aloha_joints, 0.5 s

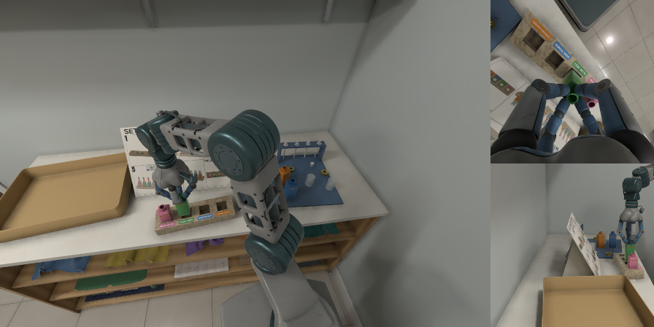R joints -14 -31 11 103 -1 65 -48, 474 300 158, 0 1 -100, -7 100 1, 20, tips 0 -20 157, 20 0 157, 0 20 157, -19 0 157. Torso joints 544. Base. Camera 21 149 719, 71 -13 -70, -18 -98 0
[-0.252, -0.539, 0.194, 1.806, -0.012, 1.139, -0.838, 0.13, 0.000, -0.020, 0.157, 0.020, 0.000, 0.157, 0.000, 0.020, 0.157, -0.019, 0.000, 0.157, 0.544, 0.000, 0.000, 0.000]

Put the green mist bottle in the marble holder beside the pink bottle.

[-0.247, -0.544, 0.209, 1.830, -0.011, 1.100, -0.840, 0.03, 0.000, -0.005, 0.149, -0.001, 0.000, 0.145, 0.000, -0.003, 0.144, 0.003, 0.000, 0.144, 0.544, 0.000, 0.000, 0.000]
